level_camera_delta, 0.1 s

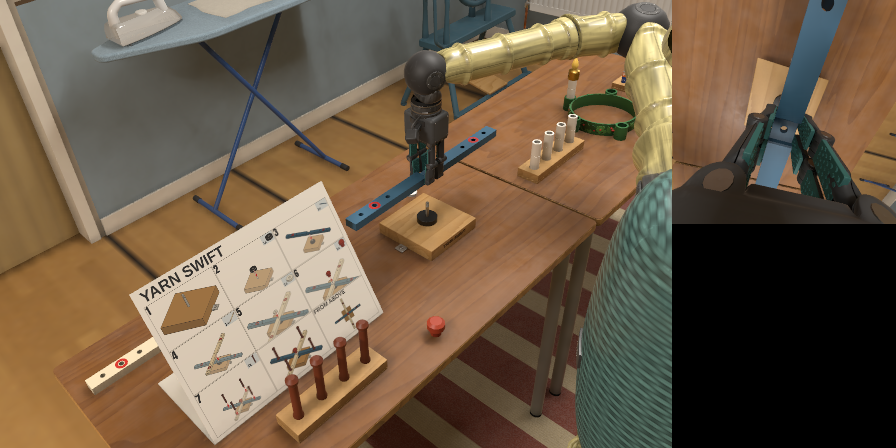R 131 788 1187, 1 100 1, -68 0 73, 30. Base. Camera 959, -5 61 79, 100 9 0

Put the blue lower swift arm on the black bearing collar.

R500538500500500501470
